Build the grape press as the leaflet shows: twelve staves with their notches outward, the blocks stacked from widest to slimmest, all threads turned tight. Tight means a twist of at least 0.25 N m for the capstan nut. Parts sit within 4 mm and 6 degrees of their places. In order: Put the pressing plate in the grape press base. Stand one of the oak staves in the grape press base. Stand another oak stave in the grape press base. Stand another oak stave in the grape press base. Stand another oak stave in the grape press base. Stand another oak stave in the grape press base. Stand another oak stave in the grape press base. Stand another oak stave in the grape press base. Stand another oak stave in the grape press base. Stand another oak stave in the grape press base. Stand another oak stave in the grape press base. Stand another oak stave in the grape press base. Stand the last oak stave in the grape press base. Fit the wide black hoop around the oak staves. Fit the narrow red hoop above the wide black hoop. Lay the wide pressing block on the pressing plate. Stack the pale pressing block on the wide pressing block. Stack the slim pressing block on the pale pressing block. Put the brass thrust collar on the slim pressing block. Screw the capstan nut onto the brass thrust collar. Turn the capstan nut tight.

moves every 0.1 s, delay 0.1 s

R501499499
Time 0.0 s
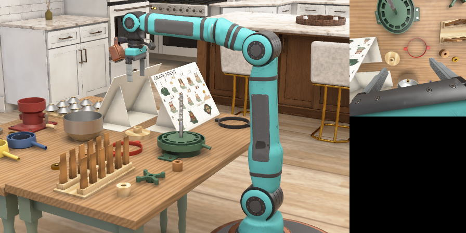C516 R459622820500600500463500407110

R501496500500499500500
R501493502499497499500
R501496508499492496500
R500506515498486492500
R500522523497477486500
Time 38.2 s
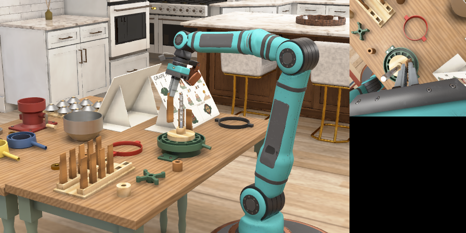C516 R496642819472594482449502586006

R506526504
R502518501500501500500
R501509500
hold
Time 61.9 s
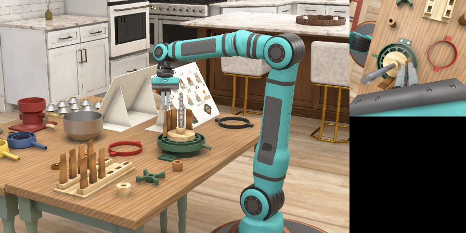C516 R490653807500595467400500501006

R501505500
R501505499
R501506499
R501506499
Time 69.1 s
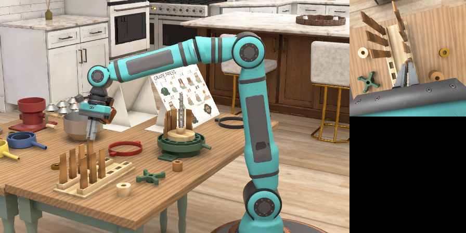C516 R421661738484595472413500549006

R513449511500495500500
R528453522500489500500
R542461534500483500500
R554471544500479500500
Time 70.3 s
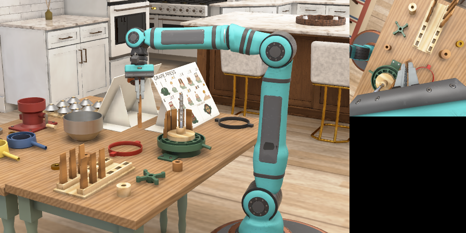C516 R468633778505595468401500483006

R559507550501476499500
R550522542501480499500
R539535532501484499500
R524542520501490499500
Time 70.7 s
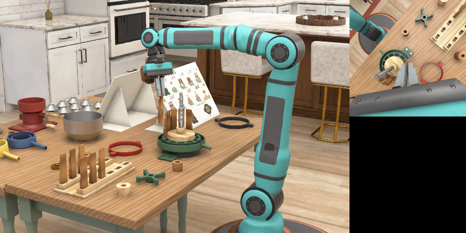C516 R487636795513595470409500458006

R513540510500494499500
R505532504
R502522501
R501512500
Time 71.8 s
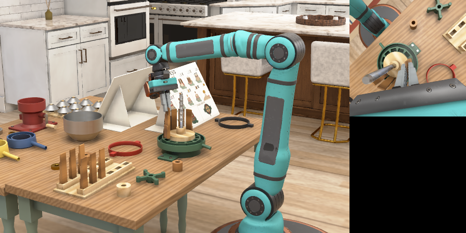C516 R492652799517594472413501451006

hold
R501499499
hold
R500499499
R500499499
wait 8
R501501500
R501503500
R501505500
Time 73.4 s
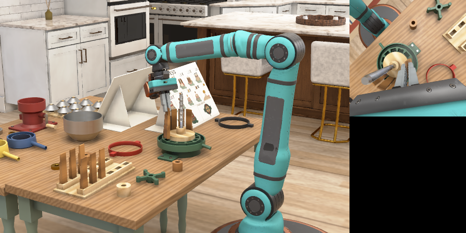C516 R492652799517594472413501451006

R501506500
R501506500
R501506500501500500500
R501506500
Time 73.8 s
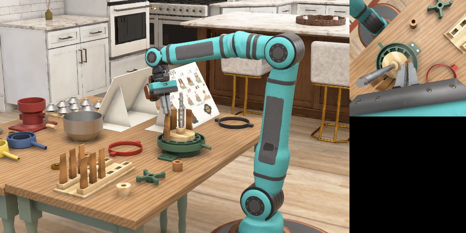C516 R492655799517594472413501451006

R500506499
R500506499
R500506499
R501506500
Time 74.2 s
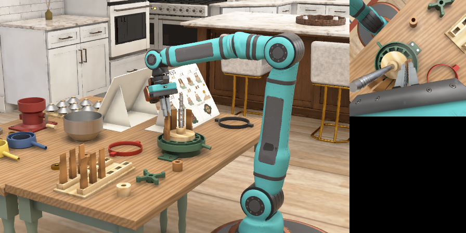C516 R491658799517595472413501451006

R500506499
R500505499501500499500
hold
hold
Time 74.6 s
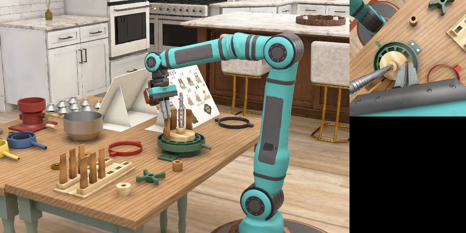C516 R491659798518595473413502451006

R501500500
hold
hold
R501500500500500500517
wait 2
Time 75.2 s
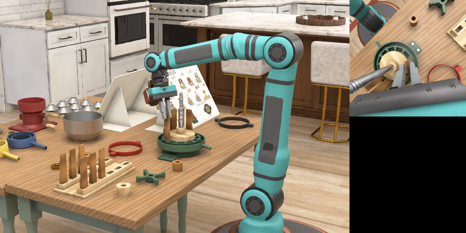C516 R491660799518594473413502451022

hold
R501496499
R501489499
R500478498
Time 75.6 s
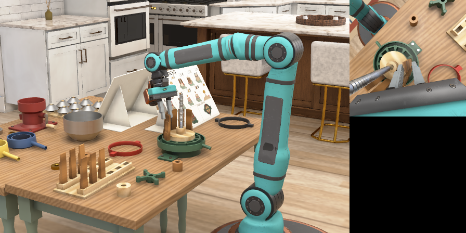C516 R491659799518594473413502451023

R498464496500501500500
R494455489500504500500
R485451477500508501500
R476456462500513501500
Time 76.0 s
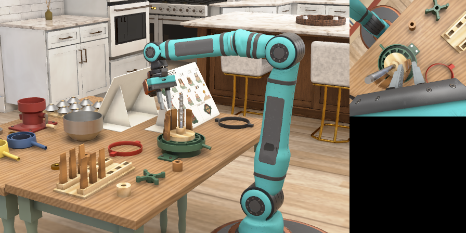C516 R490647797517595472411502454023

R466467449500517501500
R461480441500520500500
R457491436499522501500
R456498435499523501500
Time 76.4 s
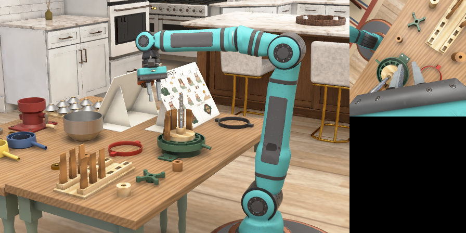C516 R478636779511595471404502473023

R456501434499523501500
R456503435499523501500
R456503435499523502500
R456503435499523502500
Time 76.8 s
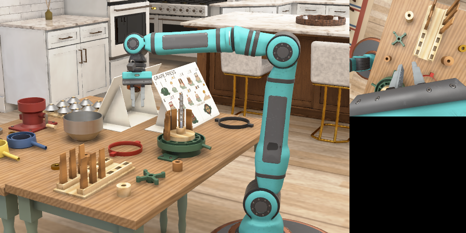C516 R460637754500595469400501504023

R456504435499523502500
R456507436499523501500
R457514437499522501500
R461523442499520501500
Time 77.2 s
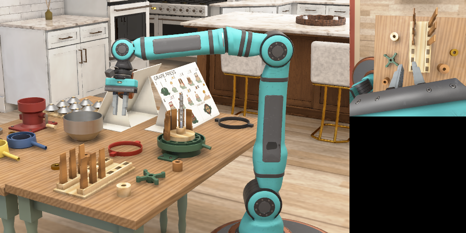C516 R447639734492595470404501528023

R467534451499517501500
R476541464499513501500
R485542478499508501500
R493537489499505501500
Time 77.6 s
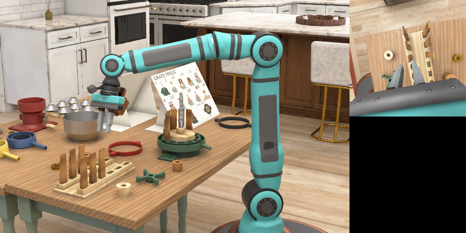C516 R435651717486595472411500546023

R498527496
R501516499
R501507500
hold
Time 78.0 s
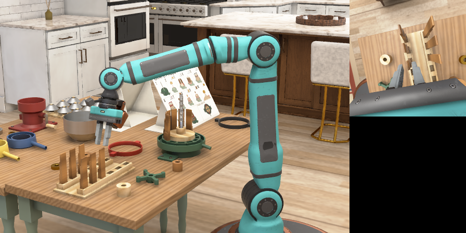C516 R434660716485595472412500548023

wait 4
R501498501
R502498502
hold
hold
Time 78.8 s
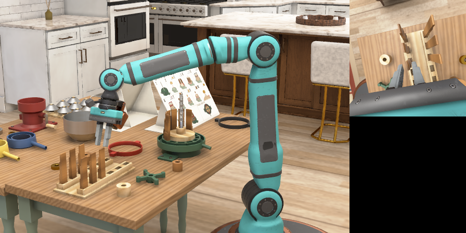C516 R434661716485595472412500548023

hold
R501502501
R502506502
R502511502
R502514501
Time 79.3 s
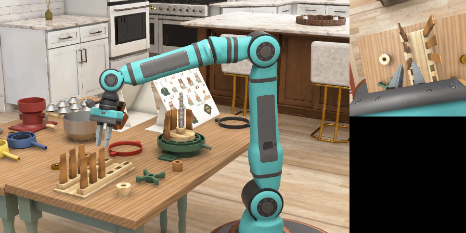C516 R434662716485595472412500548023

R501513500
R501509500
R501504501
R501500501500500501477
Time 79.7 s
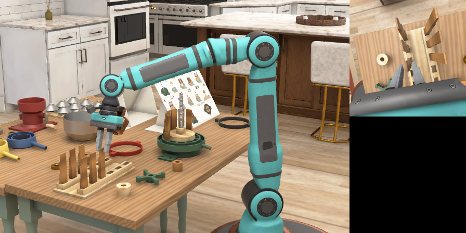C516 R434666716485595472412500548023

hold
hold
hold
R501498500
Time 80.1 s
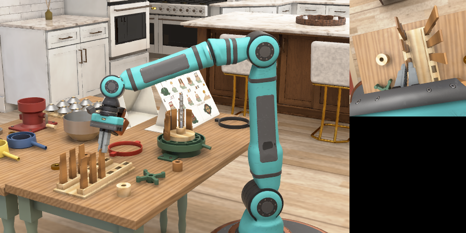C516 R434667716484595472412499548006

R501492500
R501484500
R502471501
R502461502
R506453505500497500500
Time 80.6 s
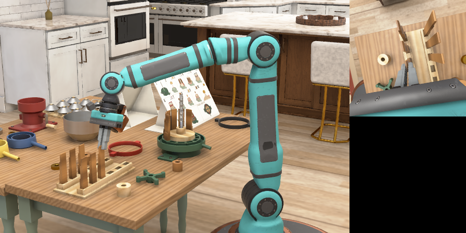C516 R434662716484595472412499548006

R511450511500493500500
R522454524499485500500
R533462537499478500500
R542472549500472499500
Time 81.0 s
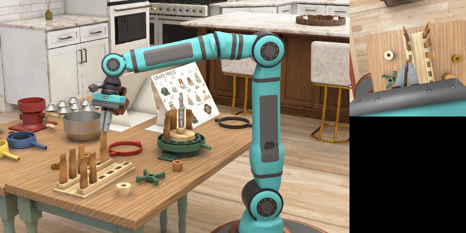C516 R438646720486595471409499541006

R547480554501468499500
R549486557501466499500
R550488558501466499500
R550489559501466499500
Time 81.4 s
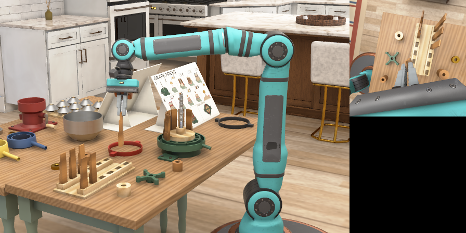C516 R455637740499595467400499500006

R550488559501466499500
R550489559500466499500
R550489559501466499500
R550491560501465499500
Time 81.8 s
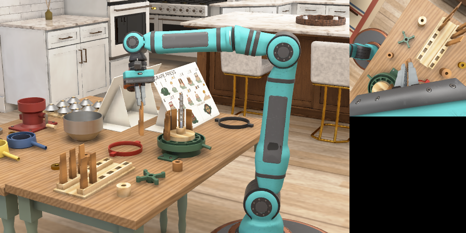C516 R470634759511595470406500465006

R549494560501465499500
R548503558501466499500
R544514554501469499500
R535528543501475499500
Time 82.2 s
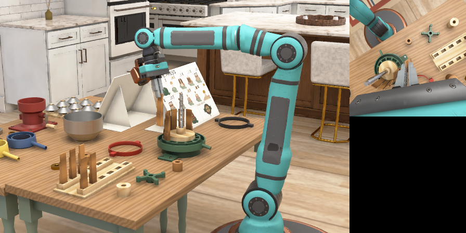C516 R489633782523595478432500427006

R525538531501482499500
R515541517501490499500
R508537508501495500500
R503527503
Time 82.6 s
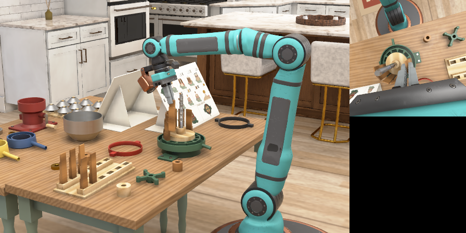C516 R497644792528594483448500415006

R501517501
R501509500
hold
hold
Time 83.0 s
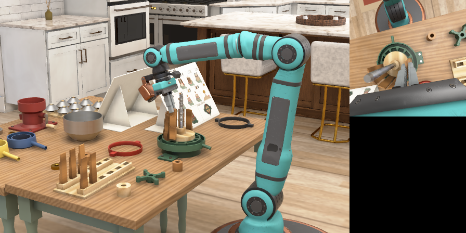C516 R497652793528595484449501414006

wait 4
R500499499
hold
hold
hold
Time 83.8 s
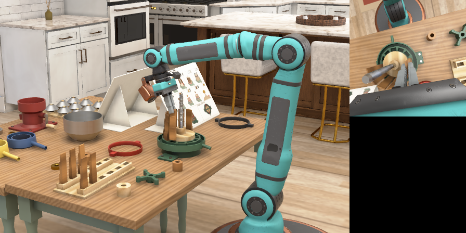C516 R497652793528595484449501414006

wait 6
R501501499
R502504499
R502506499
R502506500
R501506500
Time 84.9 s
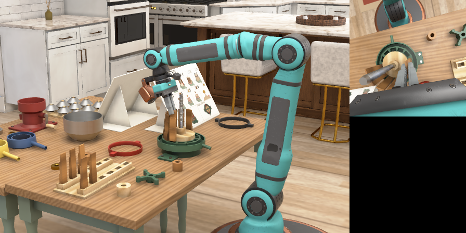C516 R497653793528595484449501414006

R501506500
R501506499
R500506499
R500506499501500500500
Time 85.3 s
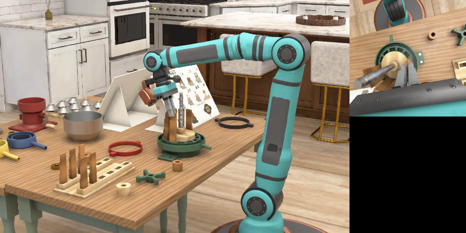C516 R497656793528595484449501414006

R500506499
R501506499
R501506499
R501504500
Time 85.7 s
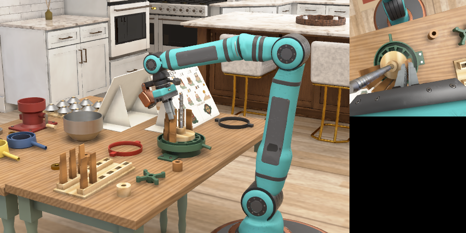C516 R497658792528595485449502414006

hold
hold
R500500499501500500517
hold
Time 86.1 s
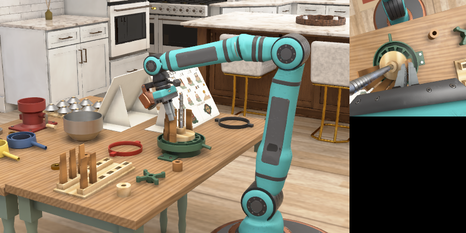C516 R497659792528595485449501414006

hold
R501499500500500500500
R501497500
R501491500
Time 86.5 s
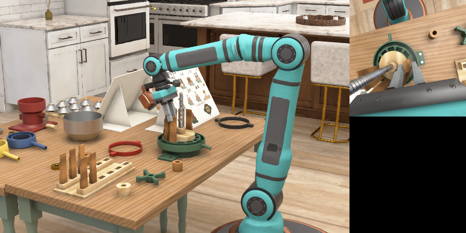C516 R497660792529595485449502414023

R500482499
R498468497500501500500
R494457493500504500500
R482453484500510500500
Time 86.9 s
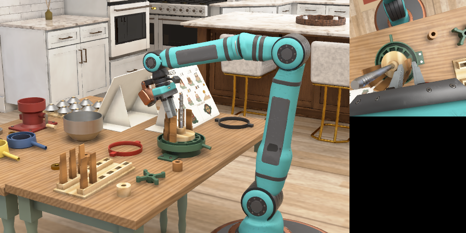C516 R496652792528595485448502414023

R470457474500517500500
R456470463500524500500
R447483455499529500500
R441495451499532501500
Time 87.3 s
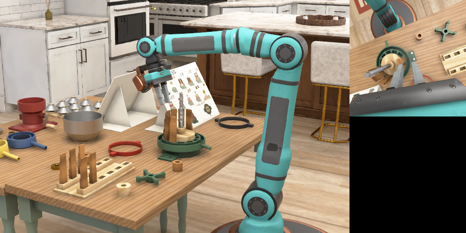C516 R487640784525595481435502424023

R439503450499533501500
R439507450499533501500
R439509450499533501500
R439509450499533501500
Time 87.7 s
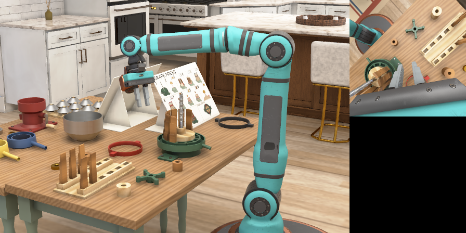C516 R466639767516595473411502455023

R439510450499534501500
R439509450499534502500
R439510451499533502500
R439510452499533502500
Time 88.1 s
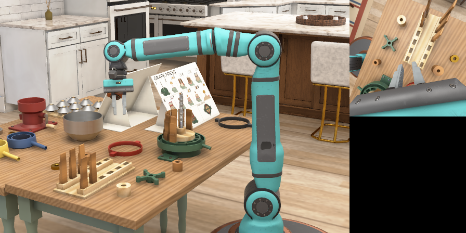C516 R445643750504595469400502494023

R441513453499532501500
R446518457499530501500
R454525463499525501500
R467530474499518501500
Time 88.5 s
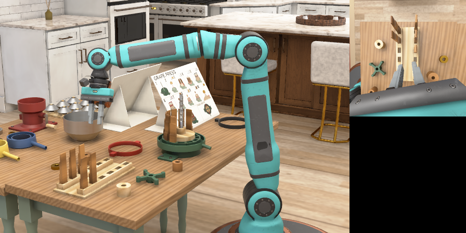C516 R424647734491595470405501531023

R480531485499511501500
R492525494499506501500
R498517498
R501508500
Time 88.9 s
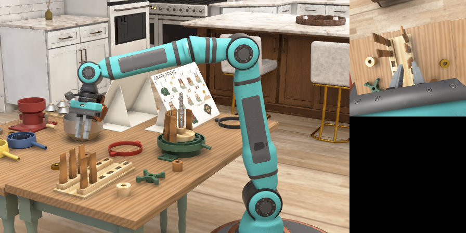C516 R415658726486595471412501547023

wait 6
R501498501
hold
hold
R501499501
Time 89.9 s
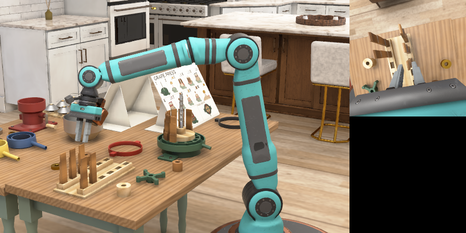C516 R414660726485595471412500548023

R502502502
R502506502
R502511502500501501500
R501515501
R501513501
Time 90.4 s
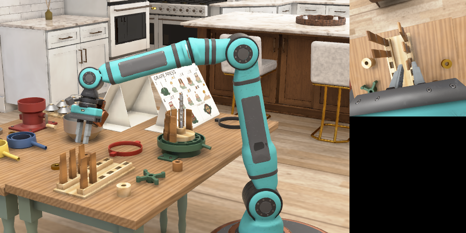C516 R415663727484595471412500548023

R501509501
hold
R502501501500500500477
hold
